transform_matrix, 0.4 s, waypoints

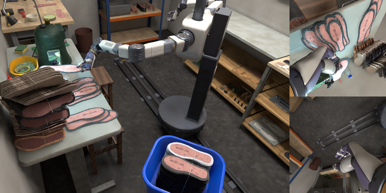R 456 -563 885, 92 -24 -31, -30 8 -95, 21, tips 15 28 124, 21 65 126, 4 65 126, -13 65 122, -27 67 109. L 582 657 906, 24 97 9, 9 -11 99, 0, tips 15 -36 124, 20 -51 126, 4 -50 125, -12 -48 122, -28 -49 109. Base. Camera -275 1541 1706, 31 -69 -65, -89 -45 6
right matrix: -0.248 -0.302 0.921 0.456 -0.969 0.075 -0.236 -0.563 0.002 -0.950 -0.311 0.885; gripper: 0.021; thumb: 0.015 0.028 0.124; index: 0.021 0.065 0.126; middle: 0.004 0.065 0.126; ring: -0.013 0.065 0.122; little: -0.027 0.067 0.109
left matrix: -0.966 0.088 0.242 0.582 0.232 -0.110 0.966 0.657 0.111 0.990 0.086 0.906; gripper: 0.000; thumb: 0.015 -0.036 0.124; index: 0.020 -0.051 0.126; middle: 0.004 -0.050 0.125; ring: -0.012 -0.048 0.122; little: -0.028 -0.049 0.109
base: 0.000 0.000 0.000

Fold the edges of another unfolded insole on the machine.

right matrix: -0.248 -0.302 0.921 0.456 -0.969 0.075 -0.236 -0.563 0.002 -0.950 -0.311 0.884; gripper: 0.022; index: 0.020 0.066 0.126; middle: 0.003 0.065 0.125; little: -0.027 0.068 0.109
left matrix: -0.968 0.087 0.237 0.589 0.228 -0.109 0.968 0.649 0.110 0.990 0.086 0.906; thumb: 0.016 -0.050 0.119; index: 0.020 -0.043 0.122; middle: 0.004 -0.049 0.124; ring: -0.012 -0.046 0.121
